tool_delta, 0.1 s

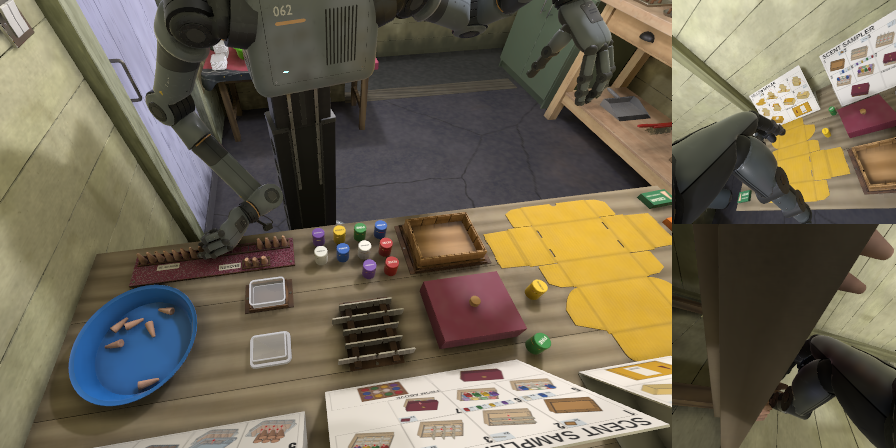R -356 695 474, -93 25 -26, 17 -32 -93, 10, tips 18 28 124, 25 64 125, 6 44 75, -13 40 66. L 442 325 615, 1 100 -1, -50 1 86, 96, tips 17 13 122, 29 -106 123, 6 -107 125, -18 -107 121. Base. Camera 1551, 0 78 62, 100 1 0

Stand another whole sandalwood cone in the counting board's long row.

R479508496501501500499t500501499i500500499m500500500r500500500 L500500500 B500500500
